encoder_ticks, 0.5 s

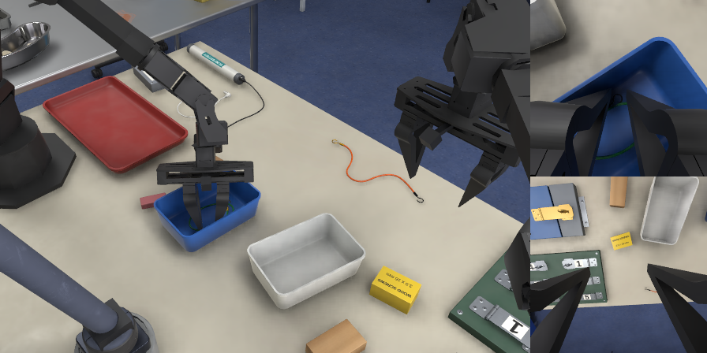R joints 42 12 74 1 95 43, 366 -189 223, -3 0 -100, 1 100 0, 66. L joints 53 18 113 36 49 79, 226 99 18, -29 -34 -89, -76 64 0, 18. Camera -96 -373 635, 51 54 -67, 73 -68 1
2527,2186,2895,2059,3128,2537,66,2653,2251,3331,2456,2606,2949,18

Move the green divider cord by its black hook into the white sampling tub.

2527,2186,2895,2059,3128,2537,66,2651,2256,3332,2467,2601,2936,18
